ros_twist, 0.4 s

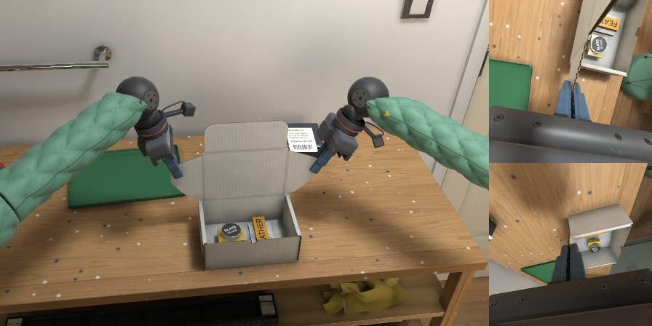R 910 -177 166, 1 47 -88, -100 1 0, 2. L 912 145 178, 0 -34 -94, -100 0 0, 2. Base. Camera -47 155 952, 78 -13 -62, -14 -99 3

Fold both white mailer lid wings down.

right_twist: {linear: {x: -0.046, y: 0.008, z: 0.001}, angular: {x: 0.00, y: -0.01, z: -0.65}}
right_gripper: {position: 0.000}
left_twist: {linear: {x: -0.041, y: -0.005, z: -0.001}, angular: {x: 0.00, y: 0.01, z: 0.65}}
left_gripper: {position: 0.000}
cmd_vel: {linear: {x: 0.000, y: 0.000}, angular: {z: 0.000}}
